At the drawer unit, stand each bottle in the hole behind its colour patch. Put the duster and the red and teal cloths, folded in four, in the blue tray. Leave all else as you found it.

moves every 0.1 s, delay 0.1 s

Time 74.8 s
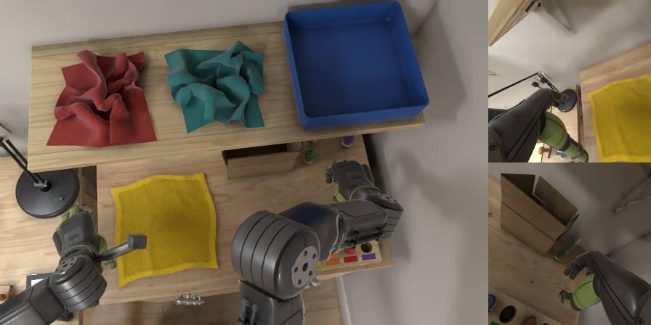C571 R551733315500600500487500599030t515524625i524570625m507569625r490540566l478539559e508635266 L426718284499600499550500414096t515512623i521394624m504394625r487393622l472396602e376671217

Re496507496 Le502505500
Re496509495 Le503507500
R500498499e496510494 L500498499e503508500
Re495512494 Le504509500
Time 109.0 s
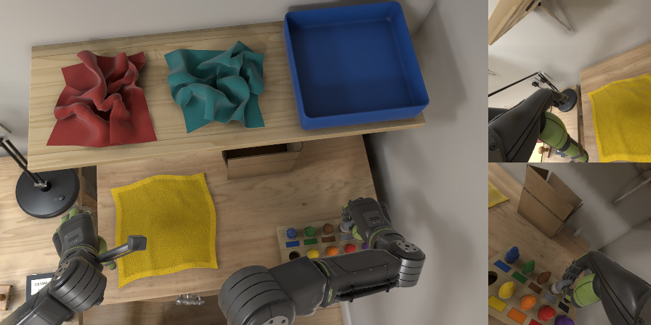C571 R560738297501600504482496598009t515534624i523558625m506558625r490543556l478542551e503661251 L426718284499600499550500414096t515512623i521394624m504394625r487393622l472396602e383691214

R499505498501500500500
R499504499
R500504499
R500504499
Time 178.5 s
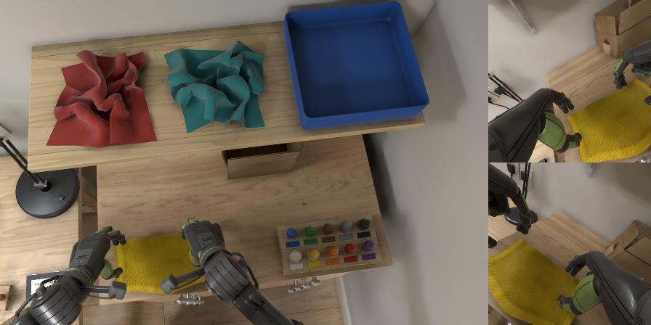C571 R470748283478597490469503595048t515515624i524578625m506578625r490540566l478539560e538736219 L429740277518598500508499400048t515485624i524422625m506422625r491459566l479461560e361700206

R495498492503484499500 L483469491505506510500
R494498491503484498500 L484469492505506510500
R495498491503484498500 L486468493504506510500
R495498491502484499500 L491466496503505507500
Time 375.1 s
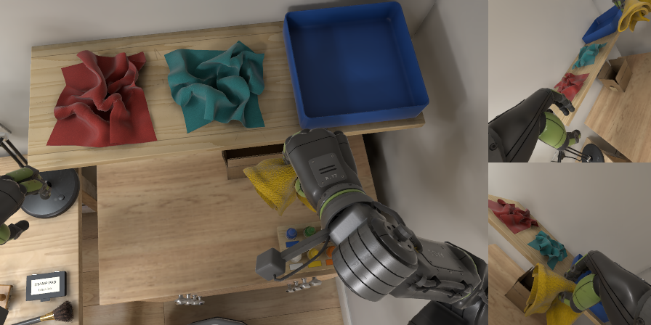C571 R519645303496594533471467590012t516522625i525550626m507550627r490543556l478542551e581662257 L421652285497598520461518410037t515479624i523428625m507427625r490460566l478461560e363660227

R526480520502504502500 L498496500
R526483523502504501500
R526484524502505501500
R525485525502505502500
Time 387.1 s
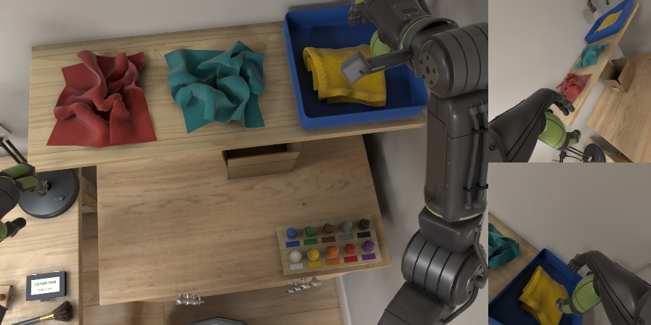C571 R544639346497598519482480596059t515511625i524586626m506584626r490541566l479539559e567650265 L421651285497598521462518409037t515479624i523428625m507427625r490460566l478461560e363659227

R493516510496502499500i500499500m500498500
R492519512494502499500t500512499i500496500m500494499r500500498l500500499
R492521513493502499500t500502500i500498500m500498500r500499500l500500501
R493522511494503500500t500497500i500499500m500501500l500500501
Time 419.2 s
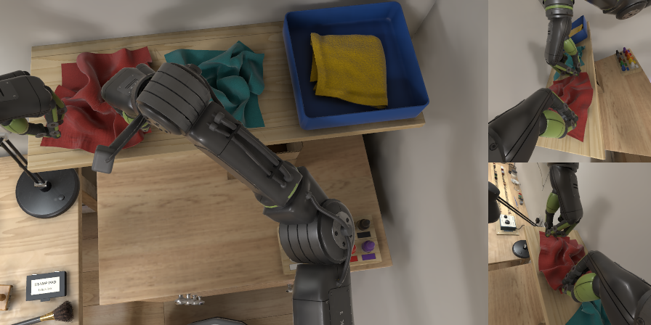C571 R456658322500600500425500566000t514537625i520549625m506549626r490543556l478542551e526656277 L422658318500600499418500443000t515458624i523451625m506450625r490459563l478461557e391650245

hold
Lt500498498i501498500
Lt500498499m499499501
hold
Lt500497499r500500499l501500499
Lt500499499i501495501m500498500
L501499499t500510500i502487502m500489501r500500501l501500501
L501500500t500521501i502478502m500482502r500500502l500500502
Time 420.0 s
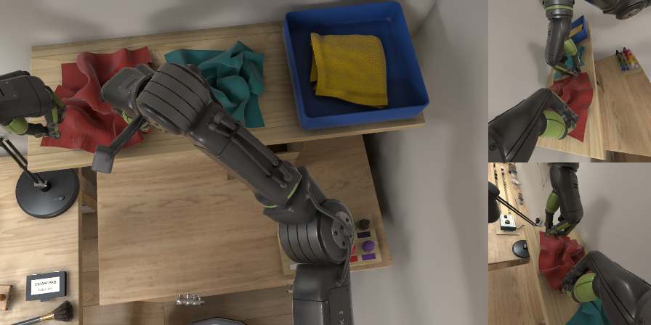C571 R456658322500600500425500566000t514537625i520549625m506549626r490543556l478542551e526656277 L422658318500600499418500443000t514458624i524451625m505449625r490459562l479461556e391650245

L500500500500501500500t500523500i502476500m501482500
L500501500500502500500t500515500i500484499m501486499r500500502l500500502
L501501501501502500500i499492498
L500502502501502500500t501501500
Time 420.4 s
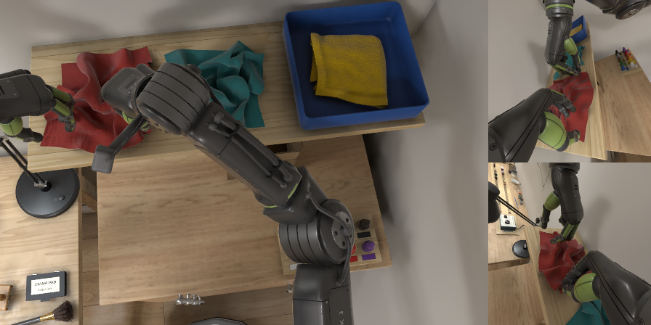C571 R456658322500600500425500566000t514537625i520549625m506549626r490543556l478542551e526656277 L422659319500600499417500445037t514480624i526427627m506429626r490459565l479461558e392650246

L500502502500503500500i499499499r500501501
L500503501500502500500
L501504500
L500506499t500499501i499501500
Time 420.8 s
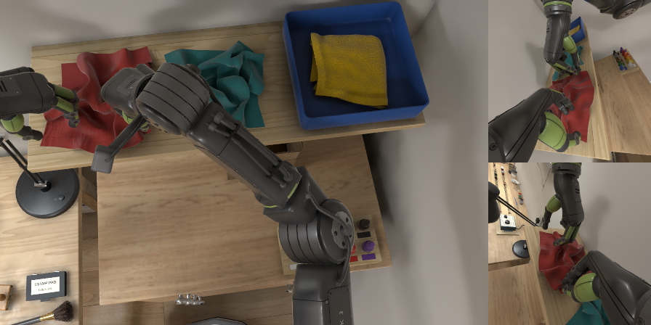C571 R456658322500600500425500566000t514537625i520549625m506549626r490543556l478542551e526656277 L422660320500600500415500447041t515482624i524425625m506425625r490460566l479461559e394649246

L500506498
L500506498t500499500
L501506498
L501505497
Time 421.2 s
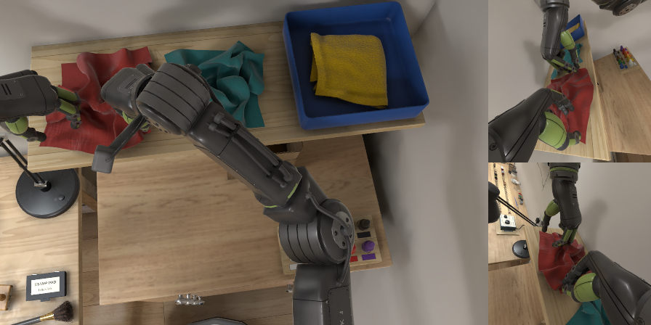C571 R456658322500600500425500566000t514537625i520549625m506549626r490543556l478542551e526656277 L421663321500600500415500447040t515481625i524426625m506425625r490460566l479461559e393652246

L500503497
L500502498
hold
L501501498
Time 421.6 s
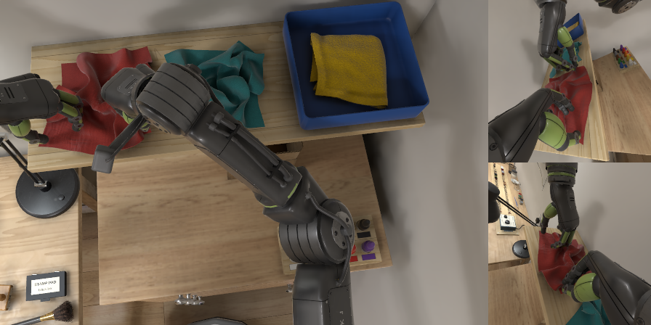C571 R456658322500600500425500566000t514537625i520549625m506549626r490543556l478542551e526656277 L421665321500600500415500447040t515480624i523426625m506425625r490460566l479461559e392654246

hold
hold
hold
hold
L500501498
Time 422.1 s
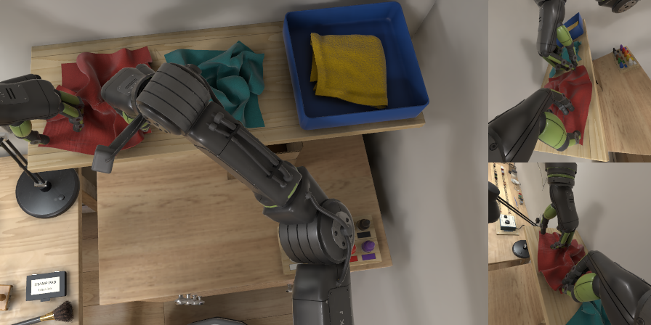C571 R456658322500600500425500566000t514537625i520549625m506549626r490543556l478542551e526656277 L422665321500600500415500447040t515480624i523426625m506425625r490460566l479461559e391654246

L500502498
L501503498
L501503498
hold
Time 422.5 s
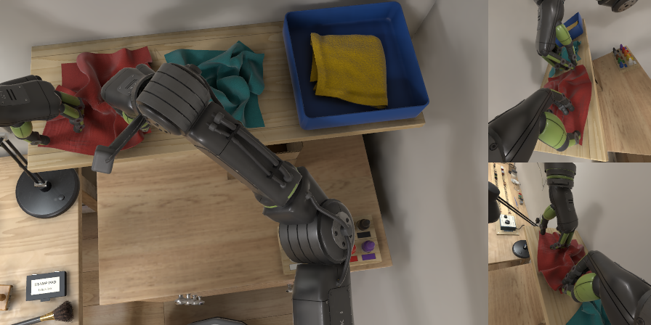C571 R456658322500600500425500566000t514537625i520549625m506549626r490543556l478542551e526656277 L422666320500600500415500447040t514480624i523426625m506425625r490460566l479461559e391655246

L500503499
Lt501501501
hold
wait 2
Lt501488500i500512500m500512500
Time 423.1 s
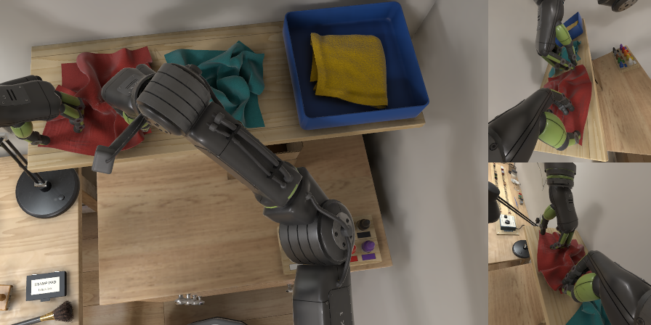C571 R456658322500600500425500566000t514537625i520549625m506549626r490543556l478542551e526656277 L422666320500600500415500447040t514480625i523426625m506425625r490460566l479461559e391655246

hold
Lt501496500i500502500m500502500
Lt502486496i499505498m500505497r500500498l500500499
L501503500t503476492i499511497m500510496r500500497l500500497
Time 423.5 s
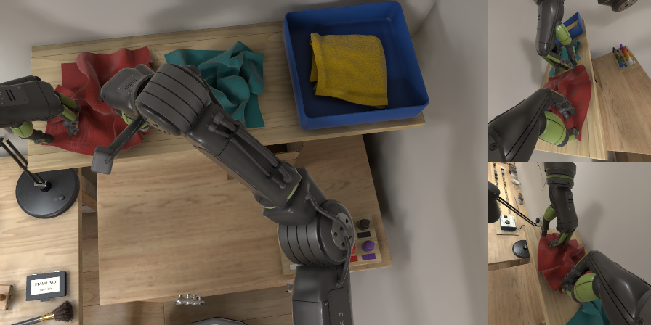C571 R456658322500600500425500566000t514537625i520549625m506549626r490543556l478542551e526656277 L421666320500600500415500447024t515473625i524434625m506434625r490460566l479461559e391654246

Lt503470489i498515496m500515495r500500497
Lt502481492m500509497r500500497l501499497
L501501497t501488495r500500497
L501502498t502495498i499507498m500500501r500500497l501499498
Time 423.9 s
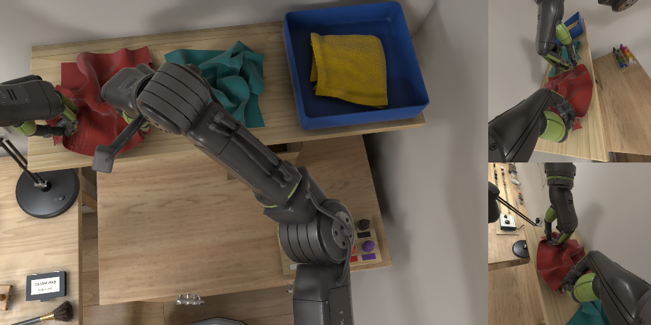C571 R456658322500600500425500566000t514537625i520549625m506549626r490543556l478542551e526656277 L421666321500600500415500447000t515453619i523442624m506446621r490460562l479460556e391655246

Lt501499501i500505499m500499502r500500497l500500498
L501503498t501503502i500503500m500498502l500500498
Lt500504503r500499497l500500498
Lt500505502i500501500m500498501r500499498l500499498
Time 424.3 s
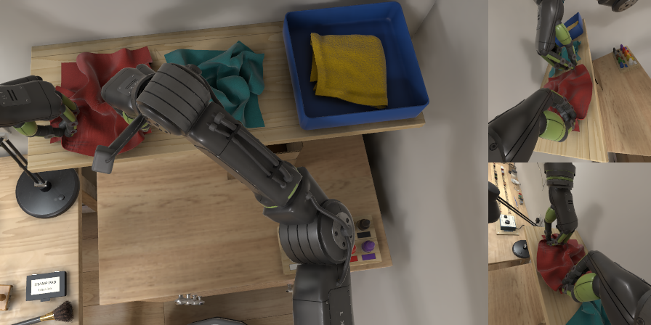C571 R456658322500600500425500566000t514537625i520549625m506549626r490543556l478542551e526656277 L422666321500600500415500447000t516455621i523443624m506445623r490460559l479460553e391655246

Lt500505502i501500501m500498502r499498500l500499500
Li501499501l500500501
Lt500504502i501498501m500498501r500500503l500501503
Lm500499501r500501503
Lr500501503l501501503
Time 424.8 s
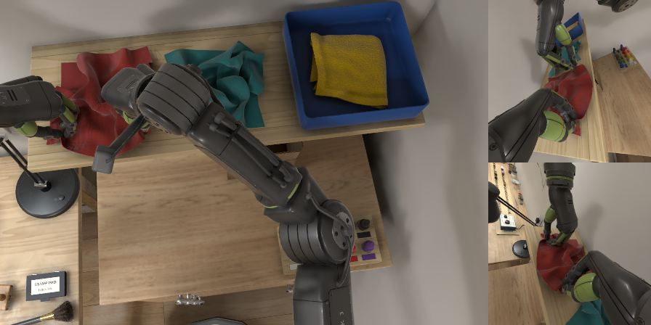C571 R456658322500600500425500566000t514537625i520549625m506549626r490543556l478542551e526656277 L422666320500600500415501447000t515459623i523444624m506443624r490459559l478459553e391655246

Lt500498499i500502499m500502499r500500502
Lt501488495i499507498m500507497l501500500
Lt503479490i498512496m499511495r500499498l500499498
Lt503480490i498511496m499510495
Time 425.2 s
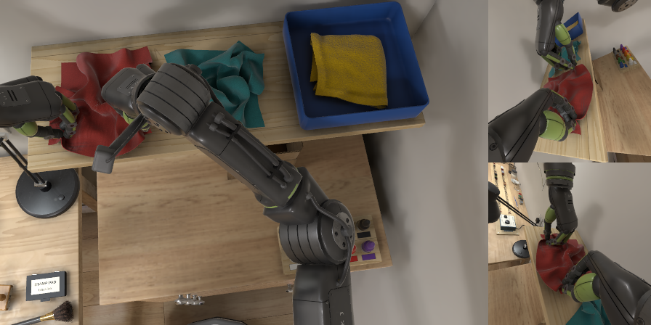C571 R456658322500600500425500566000t514537625i520549625m506549626r490543556l478542551e526656277 L422666320500600500415500447000t515455622i523446624m506446623r490459562l479460556e391655246

Lr500500497l500500498
Li497509496m500508496r500499497l500499498
Lt503484492l500499498
Lr500499498l500499498
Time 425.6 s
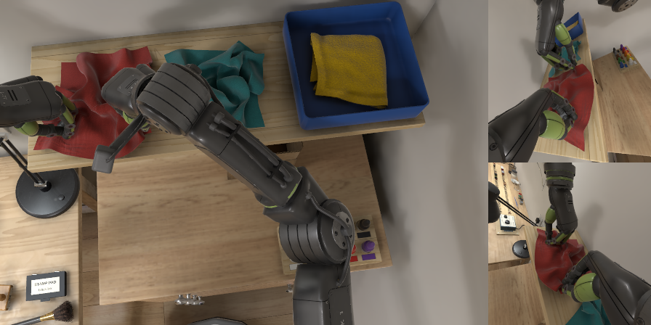C571 R456658322500600500425500566000t514537625i520549625m506549626r490543556l478542551e526656277 L422666321500600500415500447000t515451620i524448624m505448623r490459559l478459553e391655246

L500499499500500500500t500506505i501500502m501500503r500502508l501502507
Lt500506504
Lt500503503i500503501m500503501
L501501498t500498501i500506499m500505500
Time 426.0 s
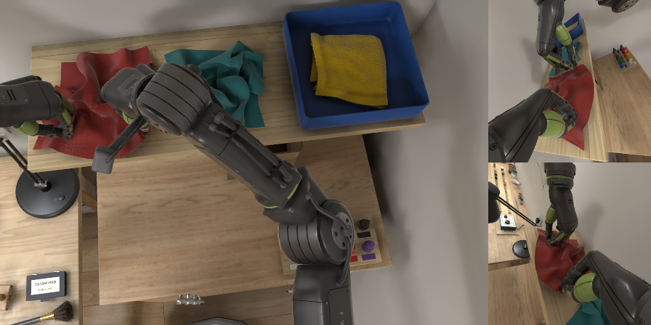C571 R456658322500600500425500566000t514537625i520549625m506549626r490543556l478542551e526656277 L422666320501600500415501447000t515455624i524447626m506448625r490460564l479461558e391655246

Lm500505500
Lt500493497i498507498m500505498
Lt501479492i495513495m499512494r500500497l500500498
Lt503468485i493517492m498516490
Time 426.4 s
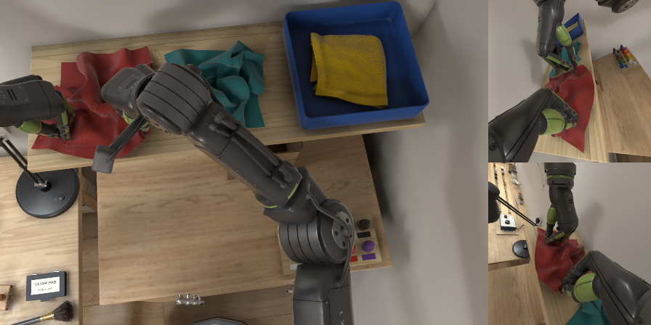C571 R456658322500600500425500566000t514537625i520549625m506549626r490543556l478542551e526656277 L422666321500600500415501447000t516456625i525450626m507450626r490460566l479461559e391655246

Li494517492r500500497l501500497
Lt503470485m498515491r500500497
Ll501500498
Lr500500497l500500498
Lt503472486m499513492
